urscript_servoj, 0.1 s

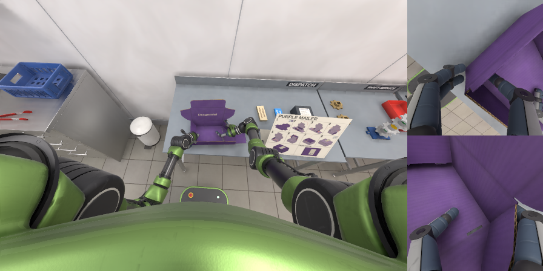R joints 5 26 37 50 -88 -27, 608 -81 28, 48 72 -51, 88 -37 32, 63, tips 0 -39 145, 12 43 146, -12 40 147. L joints -14 -12 100 22 -42 138, 470 106 40, 22 2 -98, 73 -67 15, 39, tips 0 30 145, 12 -25 146, -12 -27 145. Torso joints 731. Base. Camera 91 4 916, 44 3 -90, 7 -100 0
servoj([0.0940, 0.4488, 0.6517, 0.8663, -1.5406, -0.4657]) # right
rq_move(127) # right
set_thumb([0.000, -0.039, 0.145]) # right
set_index([0.012, 0.043, 0.146]) # right
set_middle([-0.012, 0.040, 0.147]) # right
servoj([-0.2392, -0.2092, 1.7392, 0.3860, -0.7362, 2.4153]) # left
rq_move(175) # left
set_thumb([0.000, 0.030, 0.145]) # left
set_index([0.012, -0.025, 0.146]) # left
set_middle([-0.012, -0.027, 0.145]) # left
set_torso([0.731])
set_base([0.000, 0.000, 0.0000])

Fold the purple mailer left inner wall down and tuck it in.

servoj([0.0874, 0.4433, 0.6409, 0.8493, -1.4969, -0.4783]) # right
rq_move(157) # right
set_thumb([0.000, -0.036, 0.145]) # right
set_index([0.012, 0.037, 0.146]) # right
set_middle([-0.012, 0.036, 0.147]) # right
servoj([-0.2277, -0.2168, 1.7389, 0.3963, -0.7403, 2.4006]) # left
rq_move(205) # left
set_thumb([0.000, 0.023, 0.144]) # left
set_index([0.012, -0.026, 0.146]) # left
set_torso([0.730])
set_base([0.000, 0.000, 0.0002])
